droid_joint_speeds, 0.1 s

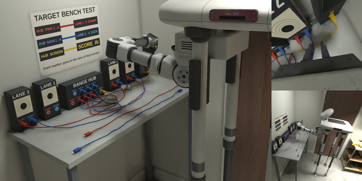R joints -12 102 95 98 -76 -74 -71, 751 -347 932, 43 -14 -89, -33 -95 -1, 25. Torso joints 610. Base. Camera -333 999 1450, 61 -71 -35, -77 -63 -7

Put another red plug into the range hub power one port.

[-0.04, -0.02, -0.11, 0.28, -0.08, 0.09, 0.45, 0.77, -0.005, 0.000, 0.000, 0.00]
